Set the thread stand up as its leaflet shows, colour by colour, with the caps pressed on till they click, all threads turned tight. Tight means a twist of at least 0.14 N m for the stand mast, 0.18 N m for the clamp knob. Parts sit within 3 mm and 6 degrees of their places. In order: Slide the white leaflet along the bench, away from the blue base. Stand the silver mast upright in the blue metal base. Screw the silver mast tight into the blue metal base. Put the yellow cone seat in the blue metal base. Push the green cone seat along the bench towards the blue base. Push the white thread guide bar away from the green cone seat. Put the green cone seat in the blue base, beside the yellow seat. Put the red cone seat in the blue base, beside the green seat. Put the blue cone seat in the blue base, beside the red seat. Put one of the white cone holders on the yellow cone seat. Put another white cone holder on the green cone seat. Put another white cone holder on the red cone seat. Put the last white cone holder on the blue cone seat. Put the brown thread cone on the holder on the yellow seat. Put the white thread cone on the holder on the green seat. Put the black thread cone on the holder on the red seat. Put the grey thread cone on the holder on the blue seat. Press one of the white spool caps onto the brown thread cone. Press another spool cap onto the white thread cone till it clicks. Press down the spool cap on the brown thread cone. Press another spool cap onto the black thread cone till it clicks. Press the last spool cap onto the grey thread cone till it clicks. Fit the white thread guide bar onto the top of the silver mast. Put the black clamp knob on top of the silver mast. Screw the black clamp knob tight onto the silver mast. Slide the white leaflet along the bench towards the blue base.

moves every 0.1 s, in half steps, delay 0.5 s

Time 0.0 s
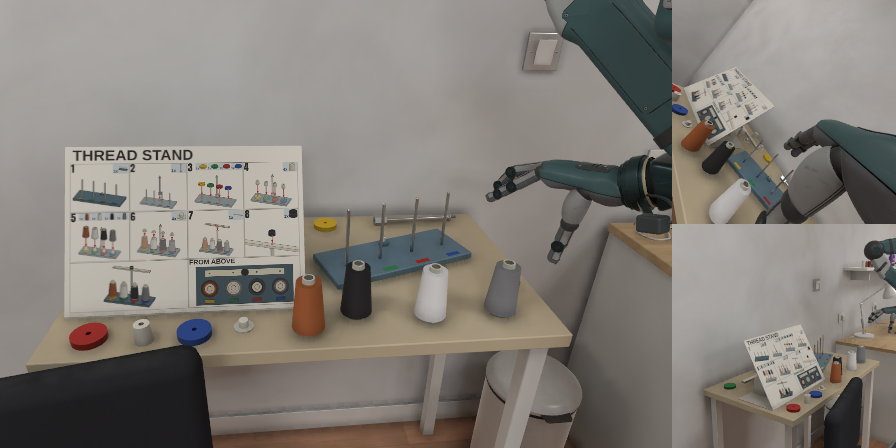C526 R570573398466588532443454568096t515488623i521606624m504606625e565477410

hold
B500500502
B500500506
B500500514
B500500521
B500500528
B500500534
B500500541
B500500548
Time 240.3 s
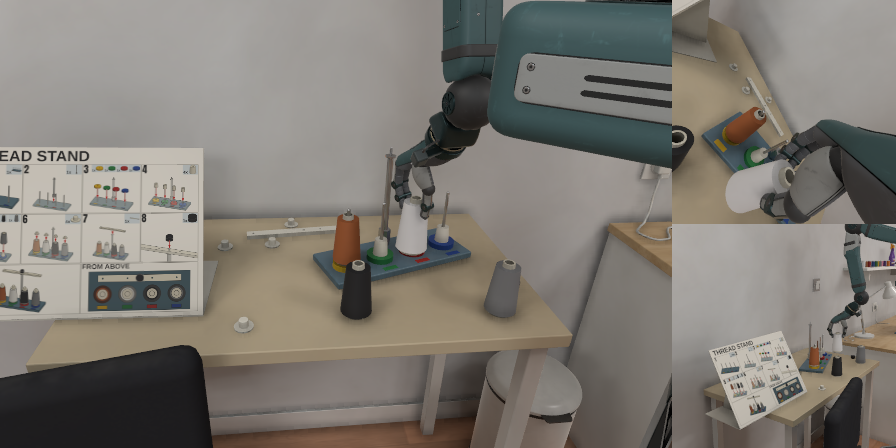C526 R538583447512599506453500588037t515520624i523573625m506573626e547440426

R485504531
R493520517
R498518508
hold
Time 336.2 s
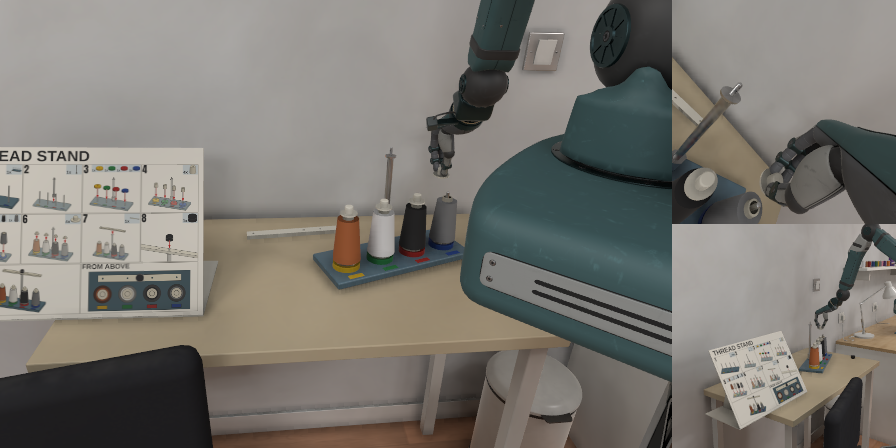C526 R563586486508599512484489598008t516533624i524557625m506556625e569456419

hold
R499506502496500501500
R499512504492500500500
R499516504
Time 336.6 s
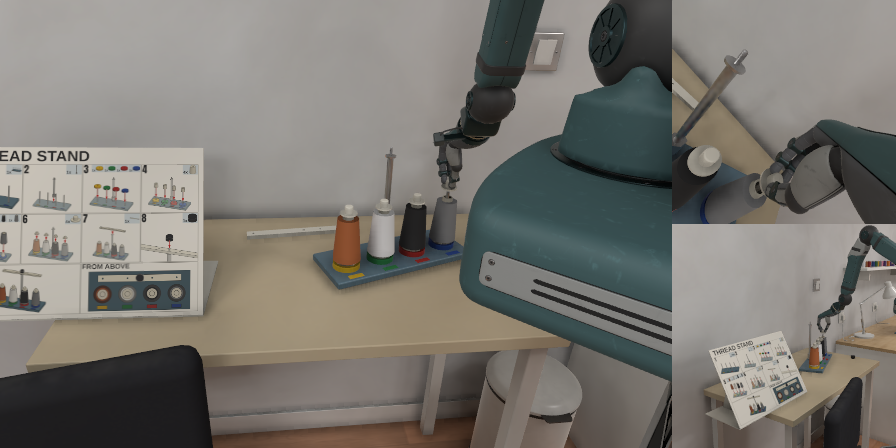C526 R566590485509599512486489598008t516533624i524557625m506556625e569458421

R498516501
R498516499
R500516500500500500500
R500518500
R500518500
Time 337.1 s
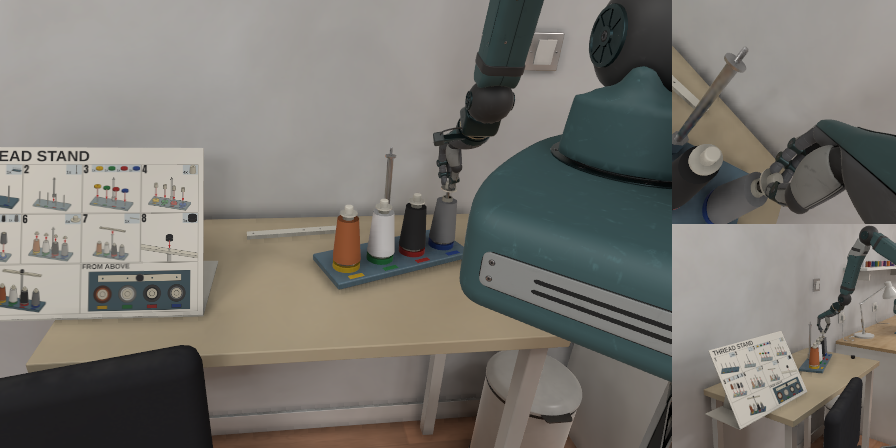C526 R565591485509599509486493599008t516533624i524557625m506556625e569459422

R500522500
R500528500
R500534500
R500540500
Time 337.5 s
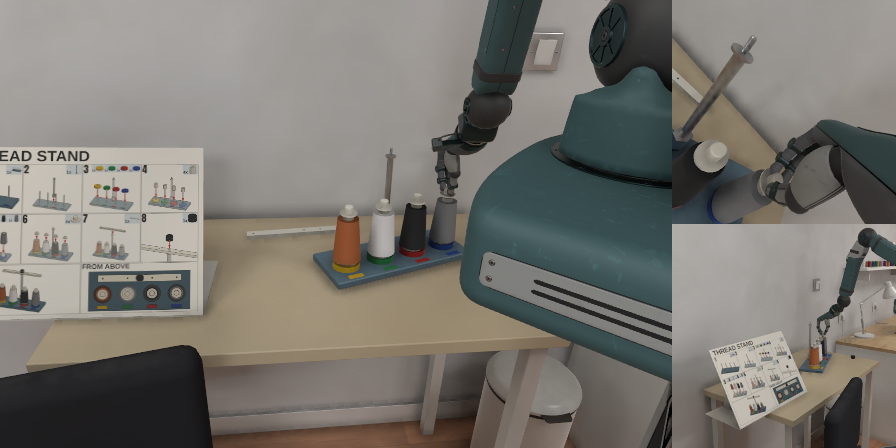C526 R565595485509599508486493599008t516533624i524557625m506556625e569461423

R500542500
hold
hold
R502526501
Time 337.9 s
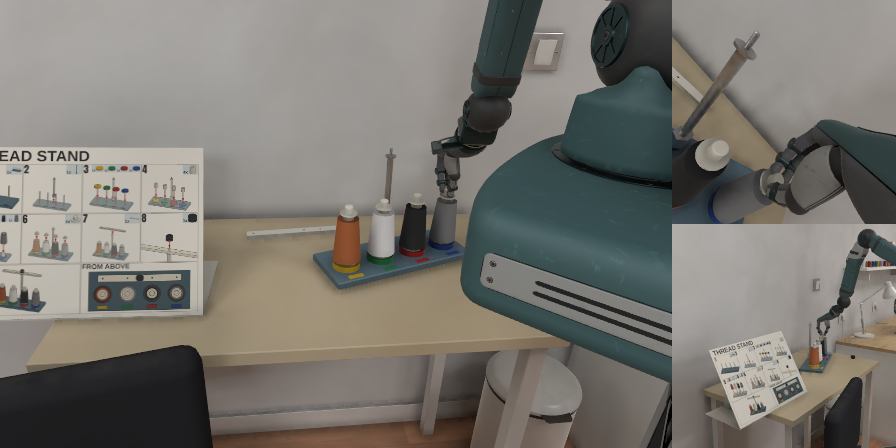C526 R565595485509599509486492599008t515533624i524556624m506555625e569462424

R502512499
R502502501
R500496500
R500494500
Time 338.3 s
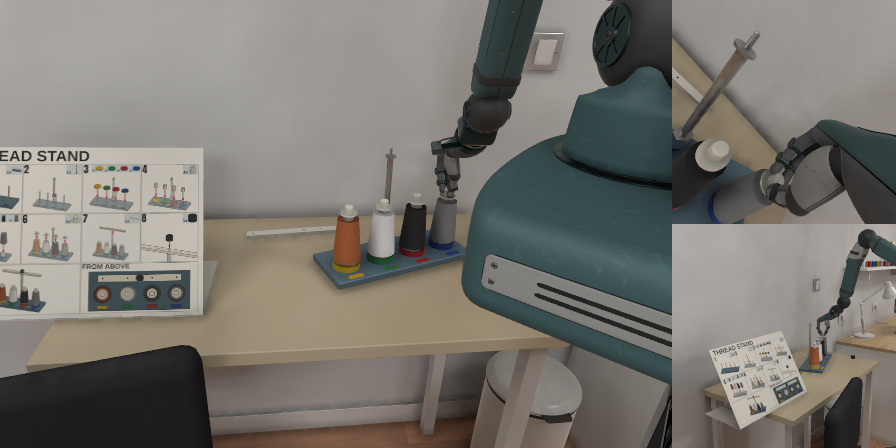C526 R565595485508599509486492599008t514532623i524556624m506555625e569462424

R500494500
R500496500500500500500
R500496500
hold
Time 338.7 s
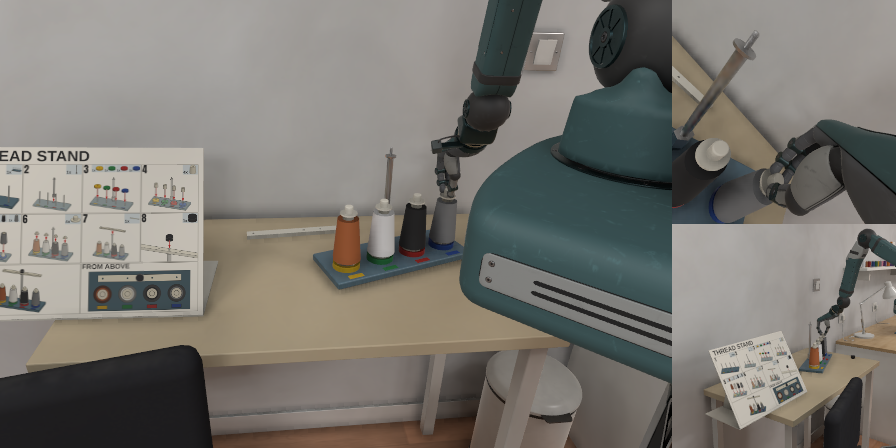C526 R565595485509599508486494599008t515533624i524556625m506555625e569461423

hold
Rt500506498i499497499m500497498
Rt500501500i500501500m500499500
Rt500498500i500502500m500502500
Rt500496500i500504500m500504500
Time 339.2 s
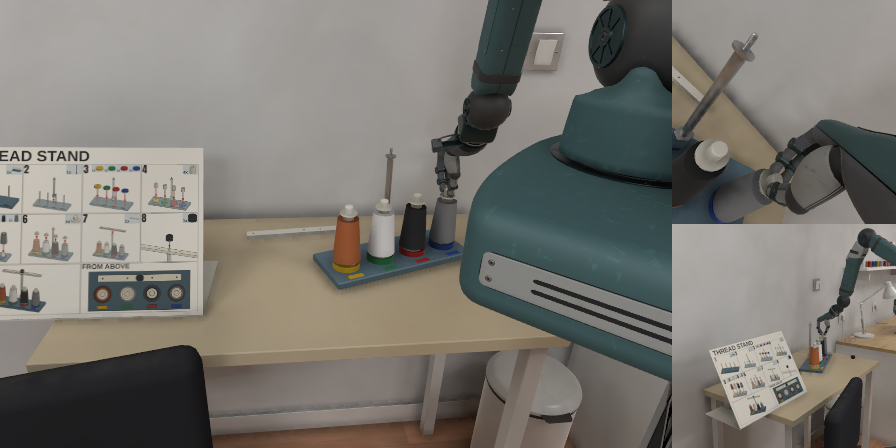C526 R565595485509599508486494599008t515533624i524557625m506556625e569461423

Rt500493499i500508500m500511499
Rt500494500
Rt500498500m500506500
Ri500502501
Rt500501501
Rm501500500
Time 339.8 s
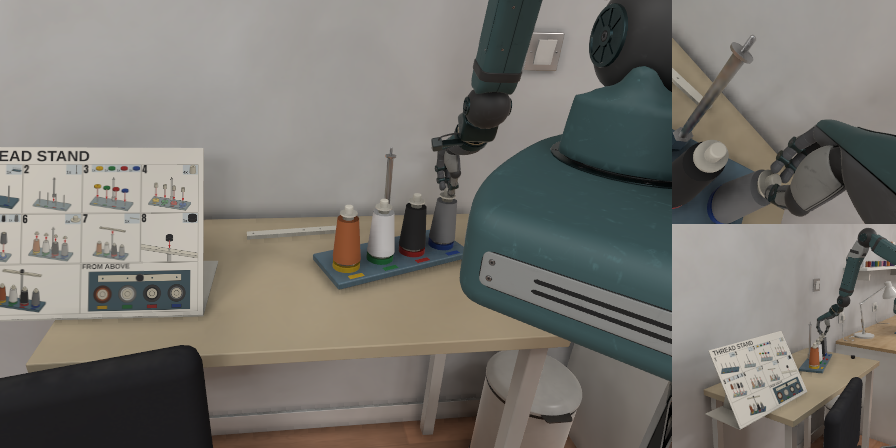C526 R565594485509599508486493599017t515529624i524561625m506561625e569461423

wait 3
Rt500499500i500502500m500499500
Rt500491501i499512502m499493496
Rt500477502i497526502m498481478
Rt500468499i494531499m499479462
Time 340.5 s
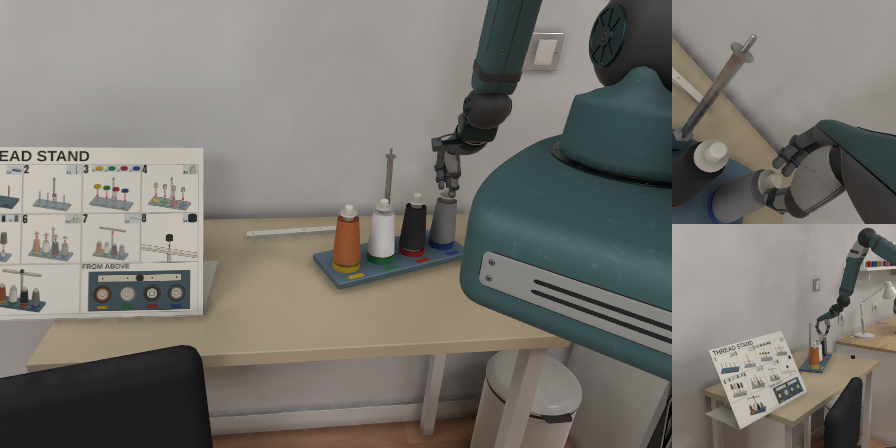C526 R565594485509599508486493599025t515527625i524566626m507567625e569461423

Rt501470497i495526496m502488460
Ri494515496m501495472
Rm500499488
Rm500499495
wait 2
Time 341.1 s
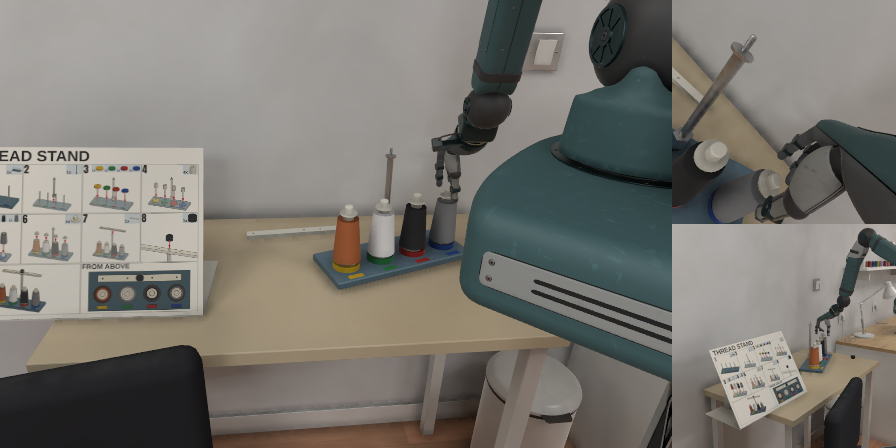C526 R565594485509599508486493599055t515501626i520596627m506546595e569461423

hold
R485486495500498500500t500503501i500498501
R465472492499494502500t500511501i500494501
R440454491499492504500t500516501i500488501
